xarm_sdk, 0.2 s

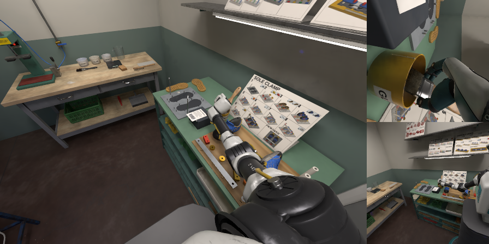R 553 -656 94, 0 -80 -60, 100 0 0, 45, tips 16 14 125, 25 73 126, 7 74 125, -10 43 56, -22 42 51. Base. Head -30 45. Camera 66 -46 670, 61 -35 -71, -50 -87 0
arm.set_servo_cartesian([552.7, -656.4, 94.4, -179.8, 53.1, 90.3])
arm.set_gripper_position(398)
arm.move_thumb(15.9, 13.6, 124.5)
arm.move_index(24.5, 73.3, 125.6)
arm.move_middle(6.5, 73.9, 125.0)
arm.move_ring(-10.1, 43.1, 55.8)
arm.move_little(-22.0, 42.0, 51.0)
base.move(0.0, 0.0, 0.0)
head.move(-30.0, 44.9)

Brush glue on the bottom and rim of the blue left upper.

arm.set_servo_cartesian([552.3, -656.6, 103.0, -179.8, 53.1, 90.3])
arm.set_gripper_position(268)
arm.move_thumb(17.3, 45.6, 117.2)
arm.move_index(22.8, 58.2, 122.5)
arm.move_middle(5.8, 58.3, 119.3)
arm.move_ring(-10.4, 42.4, 56.0)
arm.move_little(-21.5, 41.6, 51.0)
base.move(0.1, 0.1, 0.0)
head.move(-29.9, 44.9)
